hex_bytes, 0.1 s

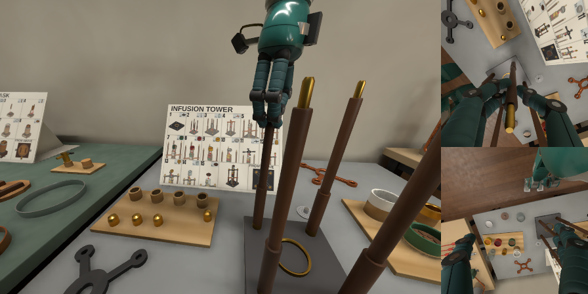R 329 -90 -37, 0 100 0, -96 0 27, 126, tips 0 -75 146, 12 74 147, -12 74 147. L 90 53 251, 0 100 0, 63 0 78, 3, tips 0 10 144, 12 -13 146, -12 -8 144. Base. Head 15 23. Camera 1074, 0 39 92, 100 0 0

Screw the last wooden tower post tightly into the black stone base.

8008008008008008000008008008008008008008008008007FC7FE8018057FBAA0FFF800800800800800800800800800800800800800800
